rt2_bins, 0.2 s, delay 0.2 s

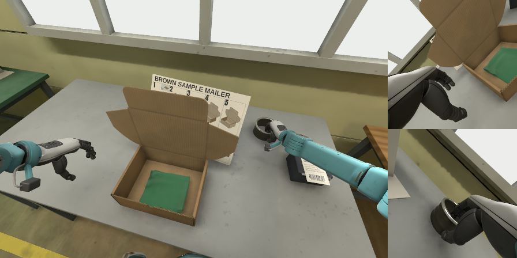R 618 -348 862, 34 -2 -94, 94 -7 34, 32, tips 15 23 124, 21 70 126, 4 71 125. L 373 341 1013, 0 0 -100, -94 34 0, 60, tips 15 -9 125, 21 -84 125, 4 -84 125. Base. Head 0 48. Camera 116 0 1466, 67 0 -74, 0 -100 0

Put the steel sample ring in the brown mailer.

0 128 128 128 128 128 128 174 128 130 128 128 126 128 128 126 128 128 128 128 128 128 128 95 128 128 128 128 128 128 128 128 128 128 128 128 128 128
